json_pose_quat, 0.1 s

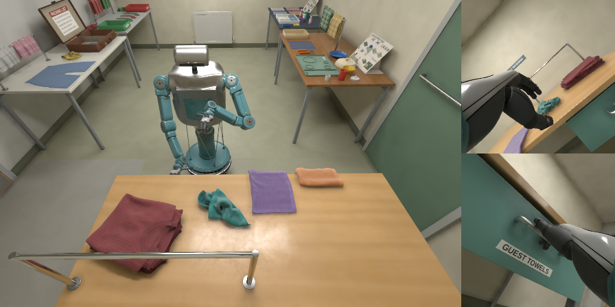R 663 -153 653, 88 -7 -48, 46 -19 87, 0, tips 65 96 80, 23 80 105, 4 84 111. L 484 63 937, 71 -6 -71, -70 6 -71, 54, tips 15 -12 125, 21 -81 125, 4 -82 125. Base. Camera 1473 217 1793, -70 1 -72, 2 100 -1
{"right": {"position": [0.663, -0.153, 0.653], "rotation": [0.347, 0.675, 0.532, 0.376], "gripper": 0.000, "thumb": [0.065, 0.096, 0.080], "index": [0.023, 0.080, 0.105], "middle": [0.004, 0.084, 0.111]}, "left": {"position": [0.484, 0.063, 0.937], "rotation": [0.259, -0.623, 0.682, -0.283], "gripper": 0.054, "thumb": [0.015, -0.012, 0.125], "index": [0.021, -0.081, 0.125], "middle": [0.004, -0.082, 0.125]}, "base": [0.000, 0.000, 0.000]}

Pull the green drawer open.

{"right": {"position": [0.657, -0.152, 0.653], "rotation": [0.349, 0.674, 0.531, 0.378], "thumb": [0.064, 0.096, 0.079], "index": [0.023, 0.079, 0.105]}, "left": {"gripper": 0.055}}
